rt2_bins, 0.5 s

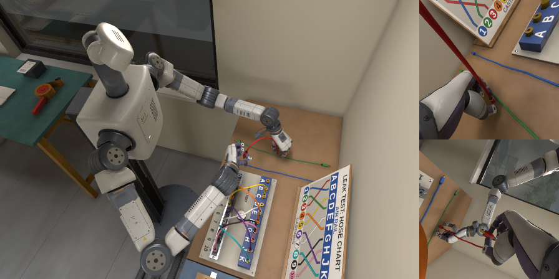R 500 -2 260, 71 59 -39, -65 76 -2, 2, tips 18 34 106, 19 57 108, 7 45 62, -10 43 56, -22 42 51. L 643 171 21, -6 11 -99, -80 59 11, 17, tips 15 -25 124, 15 -69 126, 6 -44 74, -10 -40 66, -22 -39 59. Base. Camera 527 -614 1203, -16 56 -81, 98 17 -8

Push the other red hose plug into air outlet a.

0 128 128 128 128 128 128 255 128 128 128 128 128 128 128 128 128 128 128 128 128 128 128 126 130 129 120 119 127 211 128 128 128 128 128 128 128 128 128 128 128 128 128 128 128 128 128 128
